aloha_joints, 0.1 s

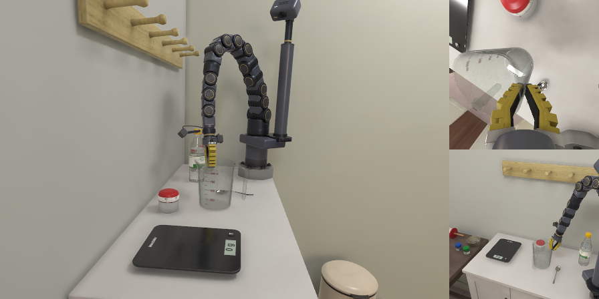R joints -18 11 6 32 31 4 -7, 325 161 966, 7 30 -95, -20 -93 -30, 0. Camera 750 921 1189, -52 -83 -20, -85 53 4
[-0.318, 0.190, 0.105, 0.565, 0.545, 0.068, -0.126, 0.00]

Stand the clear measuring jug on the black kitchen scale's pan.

[-0.315, 0.175, 0.083, 0.564, 0.558, 0.085, -0.102, 0.00]
